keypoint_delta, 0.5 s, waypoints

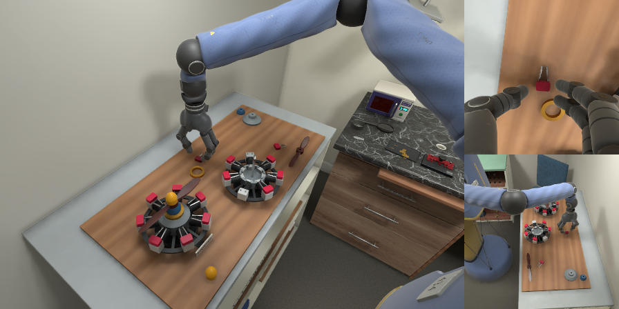R -102 617 704, 0 100 0, 91 0 -41, 44, tips 0 -34 176, 15 32 178, -15 33 178. Base. Camera 672, 3 66 75, 100 -4 0

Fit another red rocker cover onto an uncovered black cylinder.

R500520500513501494489500505t500507500i500493500m500493500 B500500500
